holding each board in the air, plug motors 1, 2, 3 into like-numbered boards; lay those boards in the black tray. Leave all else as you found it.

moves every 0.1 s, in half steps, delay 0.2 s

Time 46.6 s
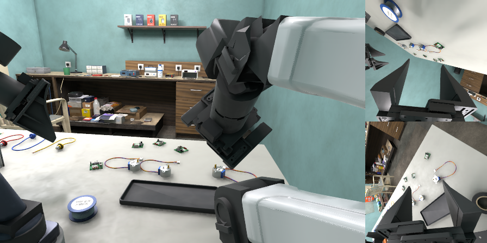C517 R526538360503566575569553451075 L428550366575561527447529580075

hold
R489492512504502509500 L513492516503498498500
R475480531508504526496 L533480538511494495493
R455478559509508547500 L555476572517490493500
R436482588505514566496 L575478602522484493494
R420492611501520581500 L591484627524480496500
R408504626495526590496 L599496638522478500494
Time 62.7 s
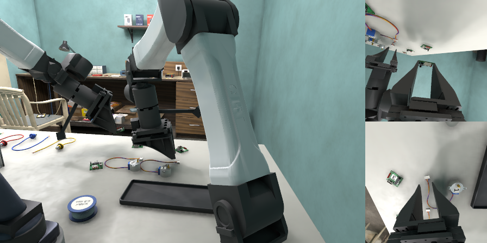C517 R494573390513599504501504400028 L448561415580556523470503595034

R505534489
R502526492492498496500
R501518494
hold
hold
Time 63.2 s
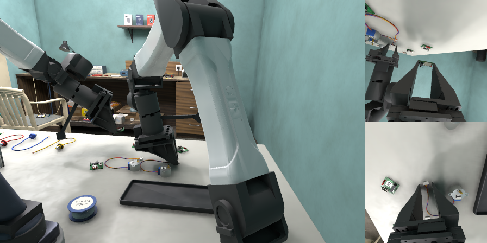C517 R495577390515599499500499400028 L448561415580556523470503595034

R496500501501498502500
R489486505504498507500
R486482507506498508500
R486484507
R488498503503500508500
R490512499498500504500
R493518497495500503500
R496520493494500502500
hold
hold
R494502499501500504500
R492488506504500507500
R491484508506500508500
R488484508
R489498505502498506500
R493512500498498504500
R493518497495500503500
R496520493494500502500
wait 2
R496520493492500503489
R494520494492500503486
hold
R496520493491498501495
hold
R496520493493500500495
hold
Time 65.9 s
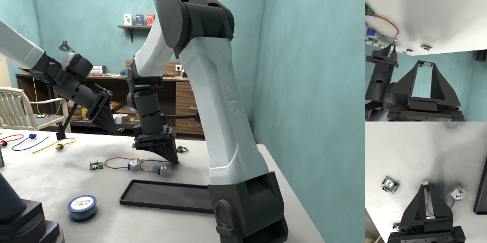C517 R495577390515599499500499400014 L448561415580556523470503595034

hold
R497518495494500502514
R497512495496500501500
R490498507502498503500
R482482512509498506500
R473468518514498510500
R467454522519500514500
R462444523522498514500
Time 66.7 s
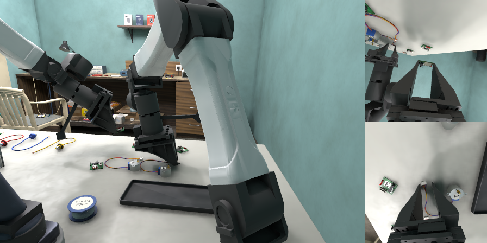C517 R495577389515599498501498400028 L448561415580556523470503595034

R464442522522500514500
R482470512513502508500
R502506503501506502500
R512524497494506499500
R514530493492506498500
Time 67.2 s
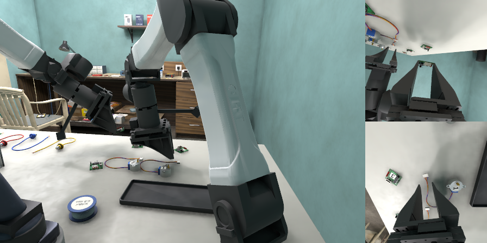C517 R492572390511599505502505400028 L448561415580556523470503595034

R512530492
hold
R506524491
hold
hold
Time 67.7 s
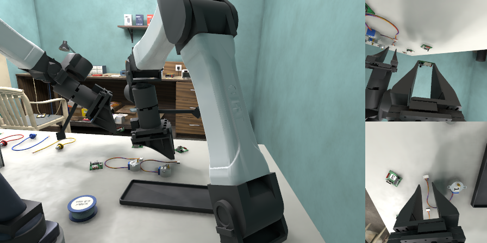C517 R493573390512599503500503400028 L448561415580556523470503595034

R508518494493500497500
R514518496492496496500
R518522495491496494500
R521526496489496495500
R522532493488496493500
R518536491487498492500
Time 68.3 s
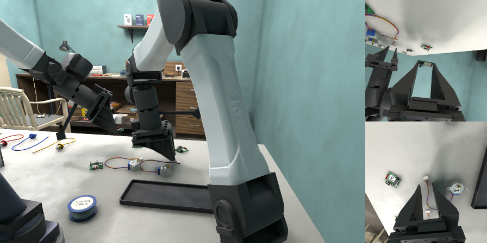C517 R493574390512599503501502400028 L448561415580556523470503595034

R512536489488496493500
R505530489
R504522492492496496500
R503520493
hold
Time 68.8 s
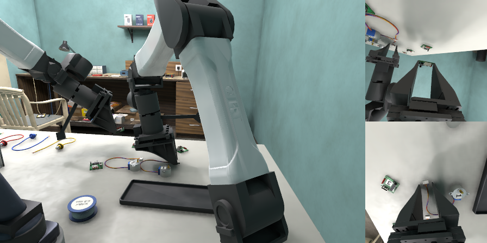C517 R495577390514599499502499400028 L448561415580556523470503595034

hold
R506520494492498496489
R506522494492498496486
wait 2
R503522491492498496495
hold
R505522489491498497495
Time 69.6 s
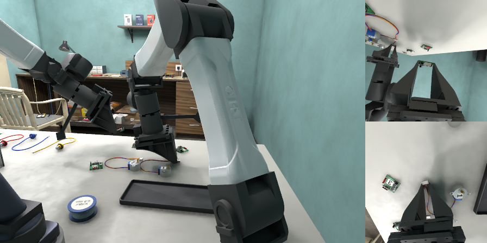C517 R495577390514599500502499400014 L448561415580556523470503595034

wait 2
R503494493494498499500 L512488497505506497500
R499470496498498504500 L524486493506512494500
R492450496497502514500 L547482481508524490500
R480432499498506530500 L573478466512538485500
R462418511503512551500 L606478446514554481500
R451412520507516572500 L629480434516566477500
R447414521507518587500 L632484427516568477500
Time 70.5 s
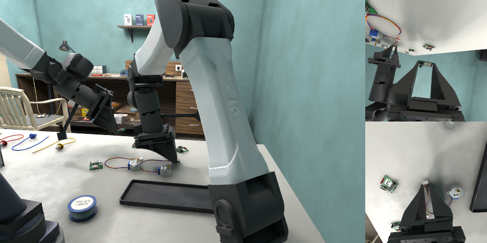C517 R495575389512599497501496400014 L451560412582554519476502597034

R447420518507518594500 L621486429516562477500
R447422521510514599500 L595488444513550480500
R448422520516510600500 L569490464511536483500
R451420516520506599500 L545490485
R453414517525504599500 L528490496506512491500
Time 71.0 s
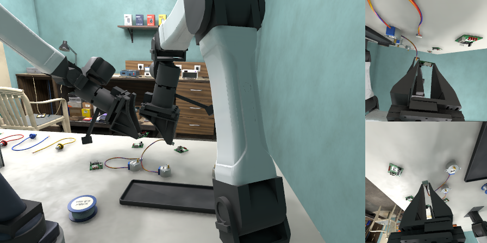C517 R490561393470595503488499401014 L471560399589546492511497599034

R456412517530500595500
R459418518531500587500 L516490502
R459436515528498571500
R458458509521498553500
R459490503509498532500
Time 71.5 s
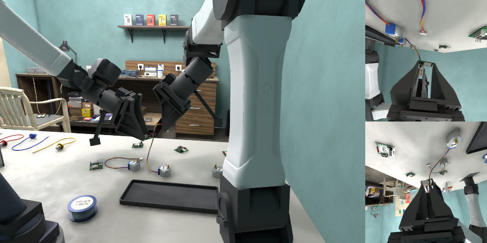C517 R487551395428567515480501402014 L475559397589543486517495598034

R464514500500498514500
R473516499
R480512499
hold
hold
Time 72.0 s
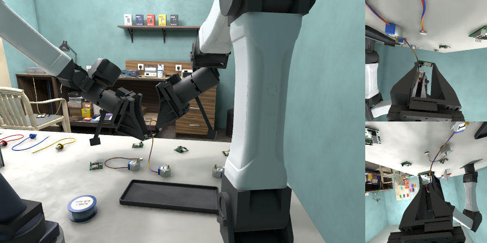C517 R482550395417552518480503402014 L475559397589543486518495598034

R487506506497498502500
R477504515499498503500
R464510522499496503500
R452514529501496502500
R451520528502496499500
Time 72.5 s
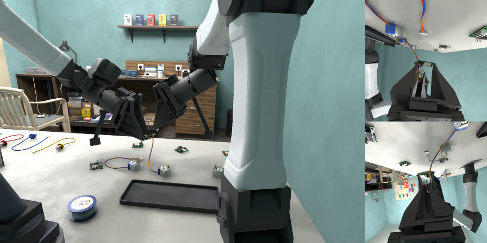C517 R480551395416552517481502402014 L475559397589543486518495598034

R457526522500498500500
R467528515499500498500
R476524511497502499500
hold
R492516506
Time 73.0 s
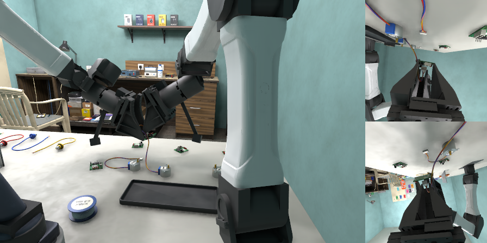C517 R472554397415551514485501401014 L475559397589543486518495598034

R495516503498502497500
hold
hold
R499514506
R499512510 L514494503
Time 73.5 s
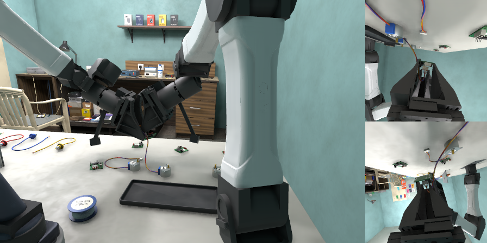C517 R471555398415551514484502401014 L475559397589543486518495598034

R502512513
R503512515
R505518511495504496500 L515488504
R506524506494504494500 L516482506506506494500
R508532502492504491500 L518476509506506491500
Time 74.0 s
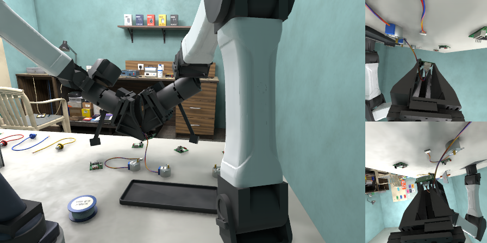C517 R471555398415551514484501401014 L475559397589543486518495598034

R510538501489506491500 L518472509508506490500
R512538499 L518470509
L518468509509506489500
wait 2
R525546512493510483500 L518468498504510488500
R537552523497514478500 L517468486499512488500
R545552535501516476500 L512472475496514491500
R544546538504516478500 L512476471492514491500
R528540520499512484500 L514472486499510491500
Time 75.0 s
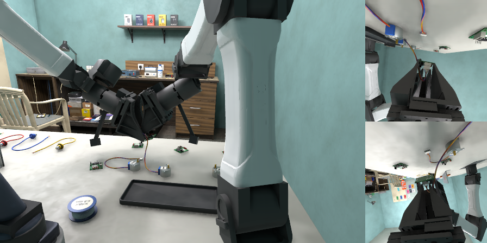C517 R471556399416552514484500401014 L475560397589543486518495598034

R512534499491506489500 L518468502507506488500
R508534494490504492500 L519466507508506487500
R508534494
L519466507
R511534495
R516536499491506489500 L519468504507506488500
R534546511493512483500 L511476495502508492500
R553554525498518475500 L503484483495508496500
R563552537503522472500 L494496473487508502500
R565548541505522471500 L488504467483508504500
R539540520498514479500 L502488484493508497500
R513534498491506489500 L516472506505506489500
R507532493489504491500 L520468508508506487500
R507532493 L520466508
hold
R510534493489506491500
hold
hold
R503506498497502495500 L516472506508506490500
R498484497503500498500 L512476507506504491500
R501482497
R508488497503502498500
R511490498
R513490498
L512478504506504494500
R509492496502502499500
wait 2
R502484496503500498500
R498478497506500498500
R502478499
R507480500504502499500
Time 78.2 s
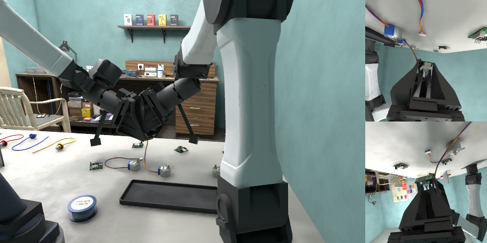C517 R471556399416552514483500401014 L475560398589544487518495598034

R510484501
R509486499
hold
hold
R508484504504504499500 L505488504502502496500
R510482508506504498500 L502496503502502499500
R511480509 L502498503
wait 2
